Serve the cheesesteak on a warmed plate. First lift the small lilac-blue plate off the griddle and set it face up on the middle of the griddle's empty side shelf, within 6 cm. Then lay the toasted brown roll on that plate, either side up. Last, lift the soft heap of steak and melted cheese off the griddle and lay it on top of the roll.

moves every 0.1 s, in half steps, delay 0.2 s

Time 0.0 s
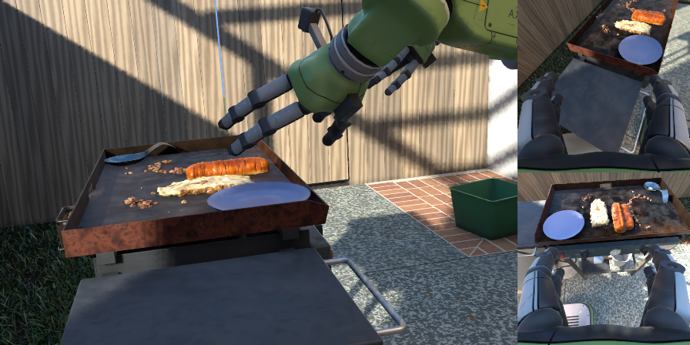C514 R563530567419558492490499600126t518426647i518574647m482574647r482426647e617511498 L505530430449558564582509557126t518574647i518426647m482426647r482574647e606503422

R502500501 L502498501
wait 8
R492498497506488499500t500503500i500498500m500498500r500502500 L513492484488498500500
R483496493509478497500t500508500i500492500m500492500r500508500 L525484466476496496500
R477496492513470494500t500512500i500488500m500488500r500512500 L534476453469494496500
R474496492516466494500t500511500i500489500m500489500r500511500 L537474450464494496500
R469496492516464494500t500508500i500489500m500489500r500511500 L539474449462494496500
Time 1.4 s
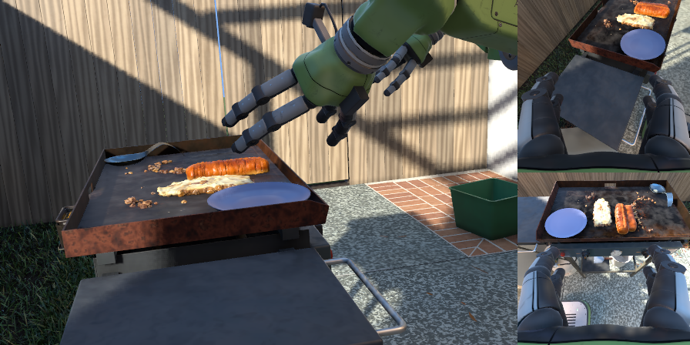C514 R561530567420559490485497599126t518428647i518572647m482572647r482428647e619512500 L506529427449561560581512557126t518574647i518426647m482426647r482574647e608503422

R471496490516464494500t500506500i500489500m500489500r500511500 L537474448460494495500
R469496489516464494500t500504500i500489500m500489500r500511500e502518554 L535476447461494494500e508490506
R469494489515464495500t500505500i500489500m500489500r500511500e500512533 L535476447461494494500e508500506
R469494489515464495500t500507500i500489500m500489500r500511500e492504552 L535476447463494495500e508508506
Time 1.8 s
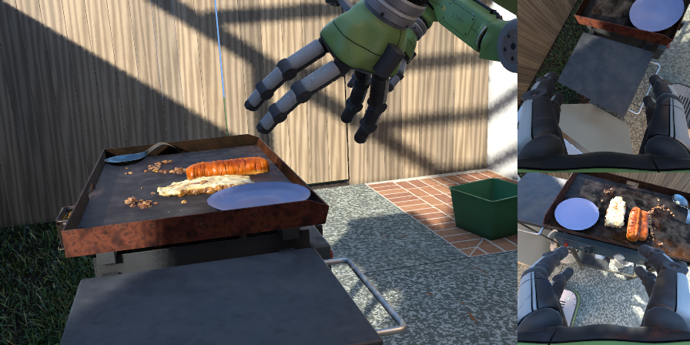C514 R555529564428565476459487590098t518442647i518556647m482556647r482444647e623514510 L514524415448577538579526556126t518574647i518426647m482426647r482574647e612500424

R472494488516464494500t500508500i500489500m500489500r500511500e487498552 L535474447463492495500e508502506
R472496488516464494500t500509500i500489500m500489500r500511500e483498551 L538478446461492494500e510502507
R471494490516466494500t500509500i500488500m500488500r500512500e479492546 L537476448461494494500e512502508
R471496490516466494500t500509500i500488500m500488500r500512500e477490542 L537478448461494494500e512504508
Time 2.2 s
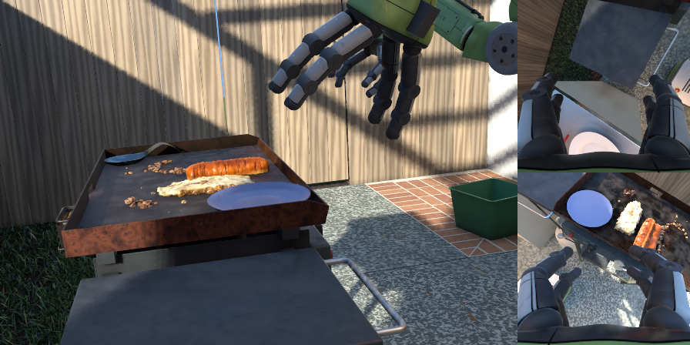C514 R549529562437570468439480577081t518448647i518545647m482545647r482455647e622515521 L520520404450585517578536552126t518574647i518426647m482426647r482574647e614501425

R470494487515464495500t500508500i500488500m500488500r500512500e475486538 L535478451464494496500e510508507
R468494486515464495500t500510500i500487500m500487500r500513500e474476533 L528484461472494496500e507510504
R467494488515464495500t500512499i500494499m500494499r500506499 L519488474481496497500
R470494487516464498500t500512499i500494499m500494499r500506499 L509492487489498498500
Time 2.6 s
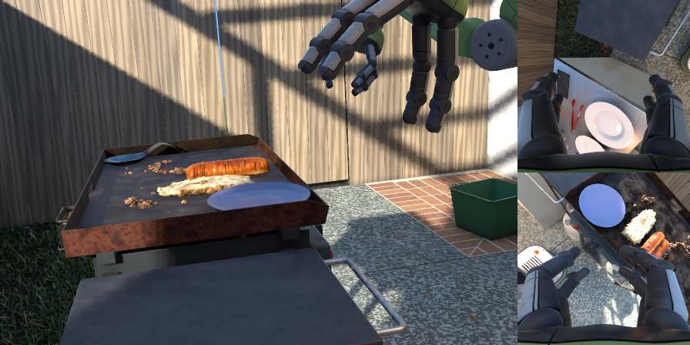C514 R542528559451578461419475553054t518460647i518530647m482530647r482470647e617513530 L529515391453587488577547543126t518574647i518426647m482426647r482574647e617502426

R470496487514464500500t500513500
R468496486514464500500t500503499i500493498m500493498r500507498 L503500499
R468494486512464500500t500513495i500476491m500476491r500524491
R468494486511462502500t500503500i500500501m500500501r500500501
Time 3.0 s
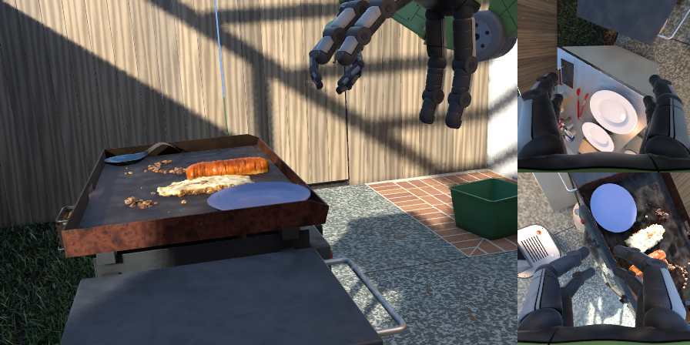C514 R535528556463583459408473527031t518474646i518522646m482522646r482478646e610509536 L531514387455587480577550540126t518574647i518426647m482426647r482574647e617503427

R470494487511462502500t500511497i500490496m500490496r500510496 L503498499
R468494486509462504500t500497503i500512505m500512505r500488505
R468494486508462506500
R468496486508462506500
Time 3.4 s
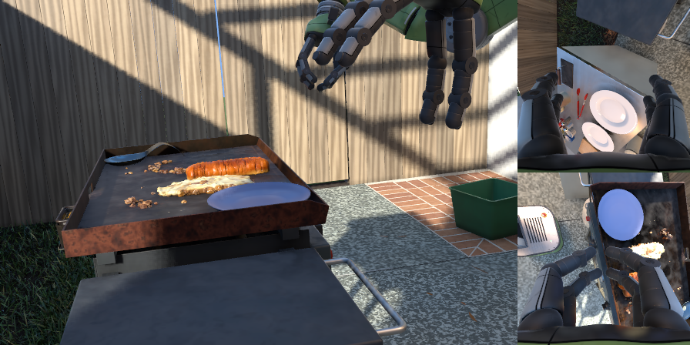C514 R528527553475587457404472499013t518483645i518512644m482512644r482488644e603504540 L531514387455587480577550540126t518574647i518426647m482426647r482574647e617503427

R468494486507462507500
R468494486506462509500
R468494486503464509500i500501500m500501500r500499500
R468496486503464509500
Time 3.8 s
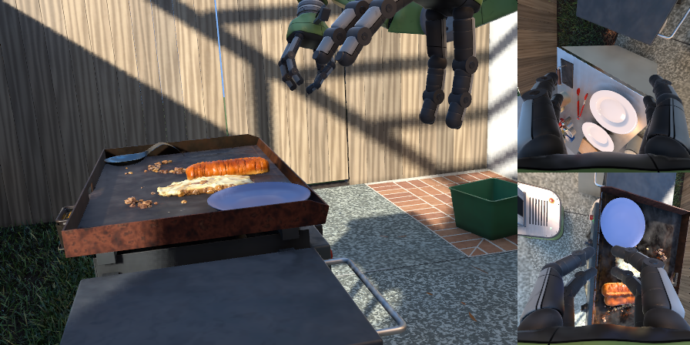C514 R522526550484588456409469471023t518480647i518519647m482519647r482481647e595498543 L531514387455587480577550540126t518574647i518426647m482426647r482574647e617503427

R468496486502462511500
R468496486501462510500
R468494486500462512500
R470494487497462512500
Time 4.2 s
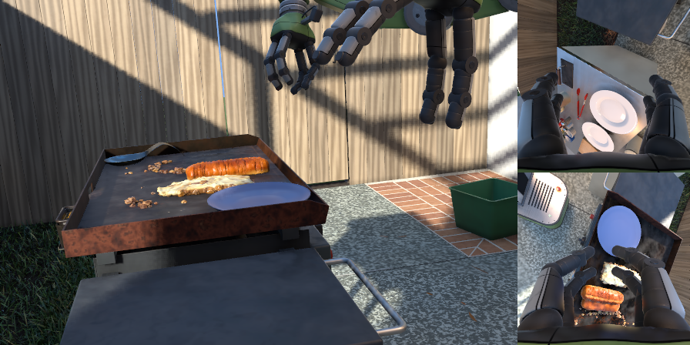C514 R515526547491589455423465447024t518480647i518520647m482520647r482480647e587495545 L531514387455587480577550540126t518574647i518426647m482426647r482574647e617503427

R470494487497464512500
R471496486497464512500
R471496486496464514500
R470496487494464513500
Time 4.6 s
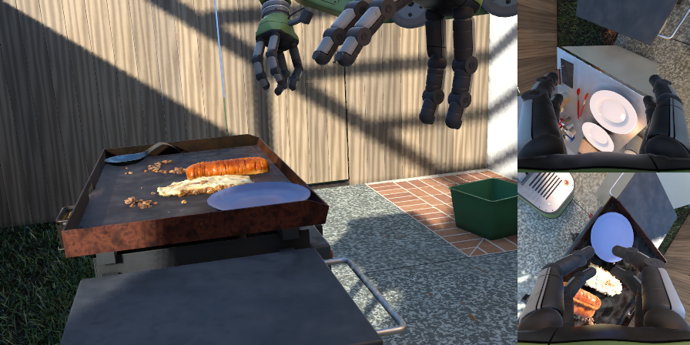C514 R508525544497587451442459429024t518480647i518520647m482520647r482480647e579491547 L531514387455587480577550540126t518574647i518426647m482426647r482574647e617503427

R470494487494464513500
R470494487494464513500
R471496486494464513500
R471496486494464513500
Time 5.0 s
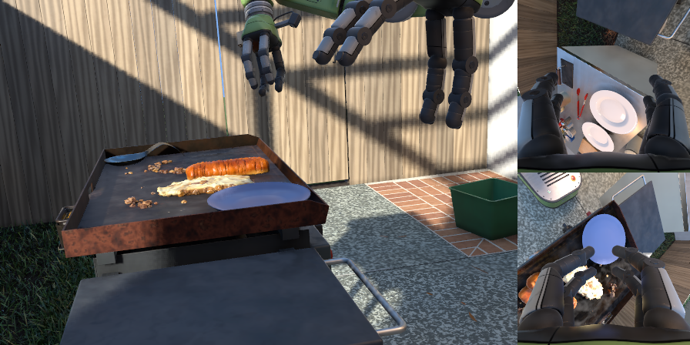C514 R501525542503585448467452419024t518480647i518520647m482520647r482480647e570487548 L531514387455587480577550540126t518574647i518426647m482426647r482574647e617503427

R471494486494464513500
R470494487494464513500
R470494487494464513500
R471494486496464514500
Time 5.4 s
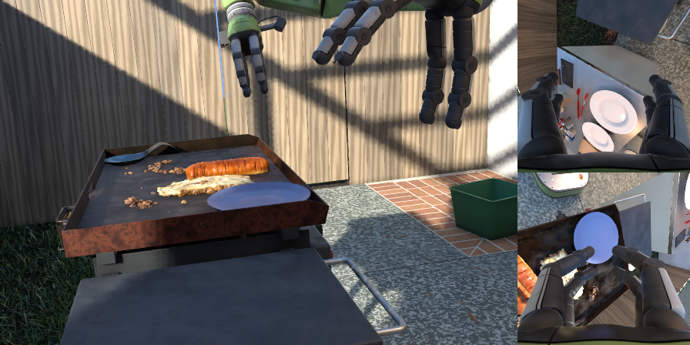C514 R495524539510583445493446416024t518480647i518520647m482520647r482480647e561483549 L531514387455587480577550540126t518574647i518426647m482426647r482574647e617503427

R473494487496466514500
R479496488496472509500
R487496491497480508500
hold
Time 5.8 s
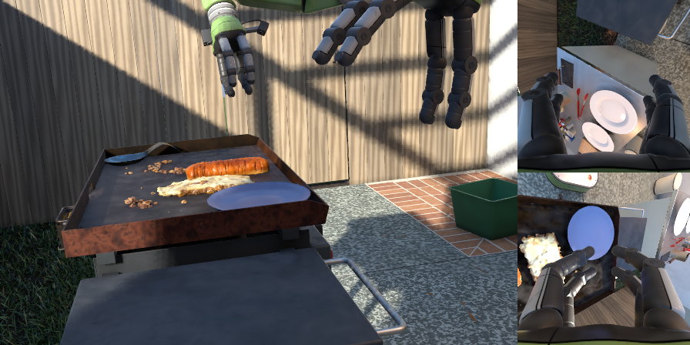C514 R488523536518582446520443420024t518480647i518520647m482520647r482480647e552478549 L531514387455587480577550540126t518574647i518426647m482426647r482574647e617503427

R501496498
hold
R503498499500500500500
hold
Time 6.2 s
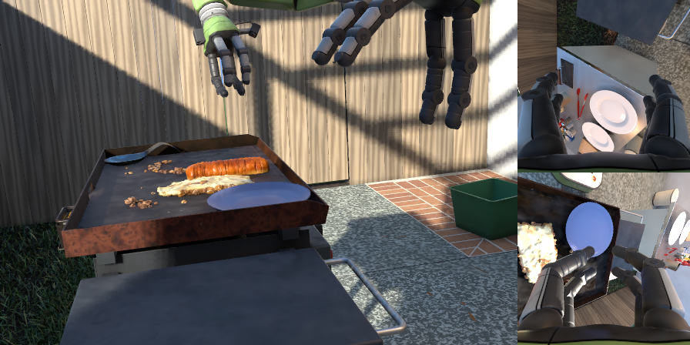C514 R486523535520582446528443423024t518480647i518520647m482520647r482480647e548476549 L531514387455587480577550540126t518574647i518426647m482426647r482574647e617503427

hold
hold
hold
R506496499
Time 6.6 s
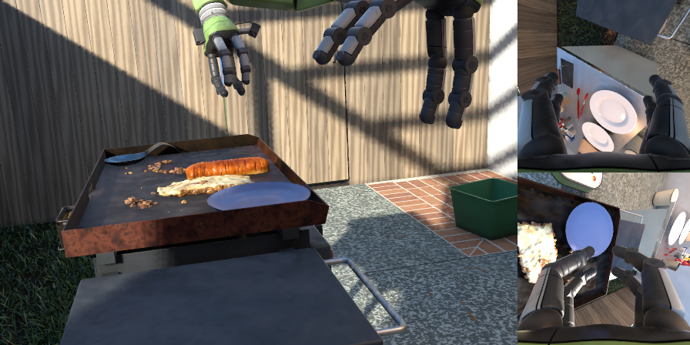C514 R486523535520582446529443423024t518480647i518520647m482520647r482480647e548476549 L531514387455587480577550540126t518574647i518426647m482426647r482574647e617503427

R507496500 L506498499
hold
hold
hold
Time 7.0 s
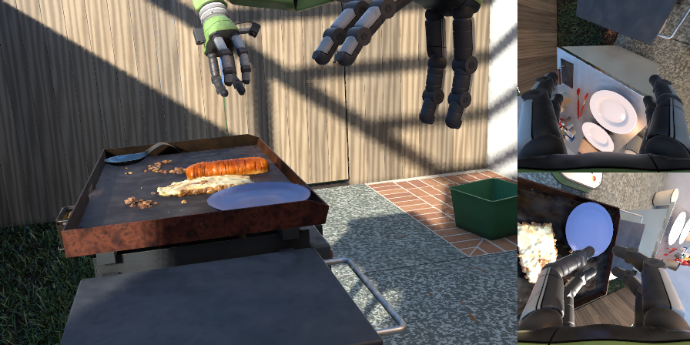C514 R486523535520582446528443423024t518480647i518520647m482520647r482480647e548476549 L531514387455587480577550540126t518574647i518426647m482426647r482574647e617503427

L501500498
R504498498
R504504498e498496499 L503504499e497508501
R504514498e497506501 L503514499e497516501
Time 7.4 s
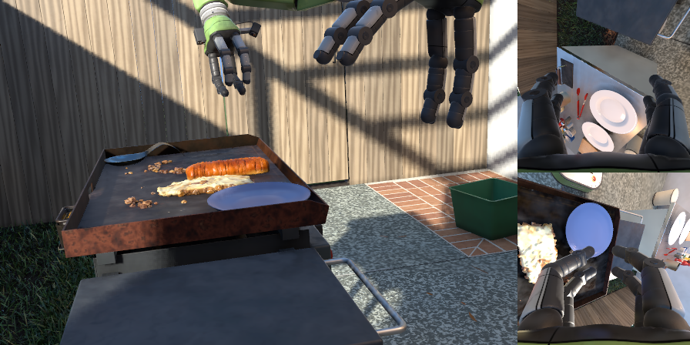C514 R486523535520582446528443423024t518480647i518520647m482520647r482480647e548476549 L531514387455587480577550540126t518574647i518426647m482426647r482574647e617503427

R503526499e497522501 L503528499e501526503
R503534499e497534501 L503538499e502532501
R503536499e498536499 L503536499e502532501
R503530499e498532499 L503530499e497530501
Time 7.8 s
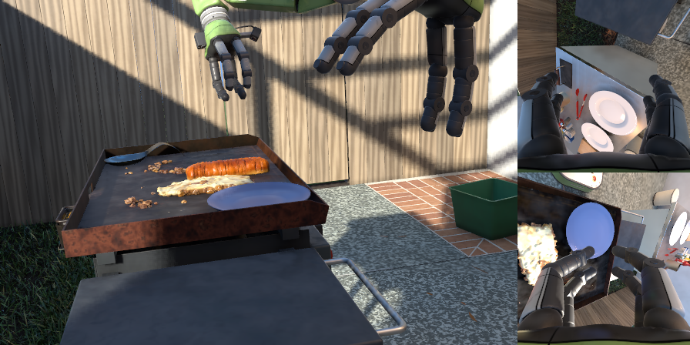C514 R486526535520582446528443423024t518480647i518520647m482520647r482480647e549478549 L531517387455587480577550540126t518574647i518426647m482426647r482574647e618506427

R503526499e498530499 L503526499e498530499
R504528498e498530499 L503530499e497532501
R506528499e498530499 L503530499e497532501
R503526499e497530501 L503528499e498530499
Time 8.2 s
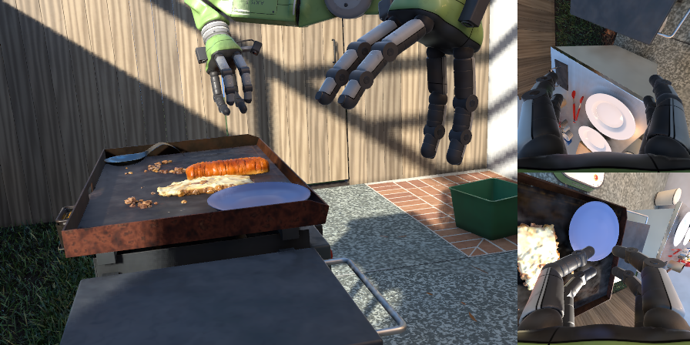C514 R486533535520582446528443423024t518480647i518520647m482520647r482480647e549485549 L531524387455587480577550540126t518574647i518426647m482426647r482574647e618512427

R503528499e497532501 L503530499e500530500
R503530499e497532501 L501530498e497532501
R503530499e497532501 L501530498e496532499
R503528499e497530501 L503528499e496532499
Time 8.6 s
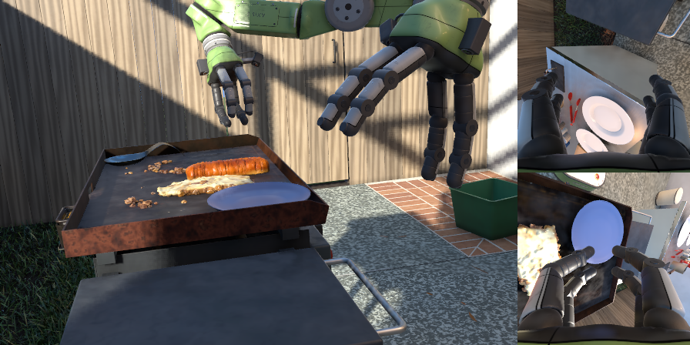C514 R486539535520582446528443423024t518480647i518520647m482520647r482480647e549491549 L531530387455587480577550540126t518574647i518426647m482426647r482574647e618518427

R504530498e498532499 L503530499e500532500
R504528498e497532501 L503530499e499530502
R503526499e497530501 L503528499e497530501
R503528499e497530501 L503528499e497530501
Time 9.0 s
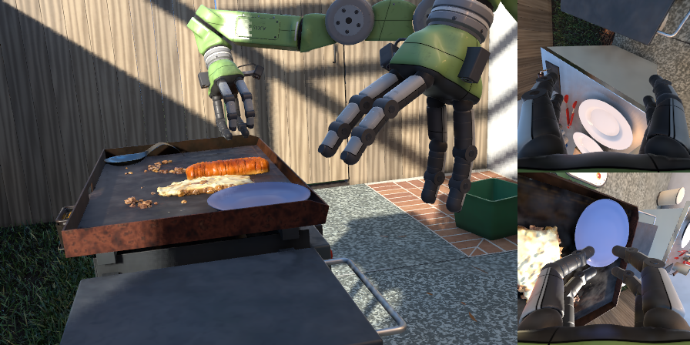C514 R486546535520582446528443423024t518480647i518520647m482520647r482480647e549498549 L531537387455587480577550540126t518574647i518426647m482426647r482574647e618525427

R504528501e497530501 L503528499e497530501
R503528499e497530501 L503528499e497530501
R503526499e497530501 L503528499e497530501
R503528499e497530501 L501530498e497530501
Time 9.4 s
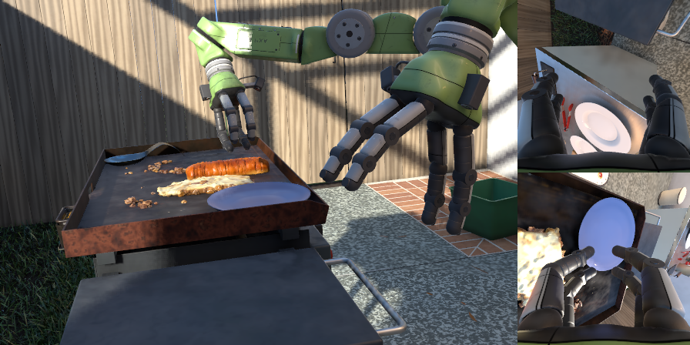C514 R486552535520582446528443423024t518480647i518520647m482520647r482480647e549504549 L531543387455587480577550540126t518574647i518426647m482426647r482574647e618531427

R503526499e497530501 L501530498e497530501
R503528499e497530501 L503528499e497530501
R503522499e497524501 L503522499e496528499
Re497514501 Le494520498
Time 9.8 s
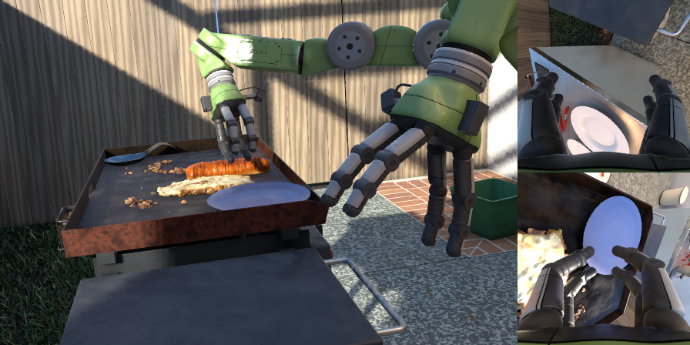C514 R486558535520582446528443423024t518480647i518520647m482520647r482480647e548510549 L531549387455587480577550540126t518574647i518426647m482426647r482574647e618537427

hold
R504498498
hold
hold
